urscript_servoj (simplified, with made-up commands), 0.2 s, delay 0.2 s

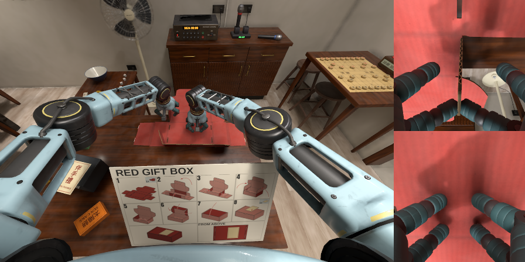R joints 77 -11 -112 27 97 -64 -51, 594 0 21, 13 1 -99, -3 100 0, 23, tips 18 -20 131, 19 20 131, -19 19 131, -19 -19 131. L joints 80 15 -103 49 78 -54 -48, 672 141 55, 38 0 -92, 0 100 0, 55, tips 19 44 131, 19 -27 131, -19 -7 119, -19 7 120. Torso joints 715. Base. Head 0 53. Camera 121 1 608, 61 0 -79, 0 -100 0
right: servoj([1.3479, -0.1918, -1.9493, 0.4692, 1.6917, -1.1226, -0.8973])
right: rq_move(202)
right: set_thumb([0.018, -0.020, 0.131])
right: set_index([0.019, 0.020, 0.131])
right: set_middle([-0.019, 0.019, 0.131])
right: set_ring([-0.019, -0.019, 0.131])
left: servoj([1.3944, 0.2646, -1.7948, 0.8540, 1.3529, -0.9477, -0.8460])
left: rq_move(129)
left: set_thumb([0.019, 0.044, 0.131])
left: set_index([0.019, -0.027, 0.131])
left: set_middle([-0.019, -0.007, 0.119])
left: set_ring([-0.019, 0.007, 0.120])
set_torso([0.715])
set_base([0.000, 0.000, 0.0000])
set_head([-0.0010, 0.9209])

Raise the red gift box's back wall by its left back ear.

right: servoj([1.3096, -0.2202, -1.9596, 0.4113, 1.6827, -1.0964, -0.9182])
right: rq_move(236)
right: set_thumb([0.019, -0.017, 0.131])
right: set_index([0.019, 0.015, 0.132])
right: set_middle([-0.019, 0.020, 0.131])
right: set_ring([-0.019, -0.020, 0.131])
left: servoj([1.4274, 0.3249, -1.7799, 0.9703, 1.3923, -1.0485, -0.8343])
left: rq_move(130)
left: set_thumb([0.019, 0.045, 0.131])
left: set_middle([-0.019, 0.004, 0.113])
left: set_ring([-0.019, -0.003, 0.115])
set_torso([0.714])
set_base([0.000, 0.000, 0.0001])
set_head([-0.0024, 0.9207])
